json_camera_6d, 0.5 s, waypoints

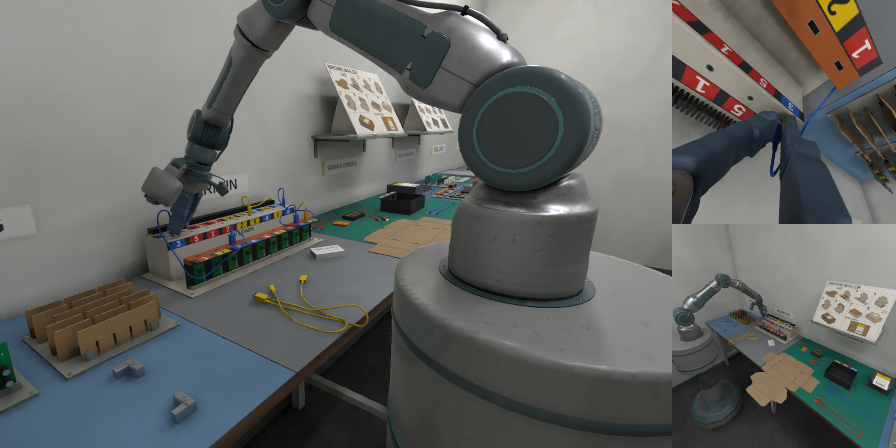R -386 9 876, -40 88 25, -7 24 -97, 9. Base. Camera 1177, 0 -96 -27
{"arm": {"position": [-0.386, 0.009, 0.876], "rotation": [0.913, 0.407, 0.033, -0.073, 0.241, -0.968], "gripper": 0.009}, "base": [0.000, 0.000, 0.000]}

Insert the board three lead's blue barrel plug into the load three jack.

{"arm": {"position": [-0.384, 0.025, 0.880], "rotation": [0.915, 0.403, 0.031, -0.072, 0.239, -0.968], "gripper": 0.000}, "base": [0.000, 0.000, 0.000]}
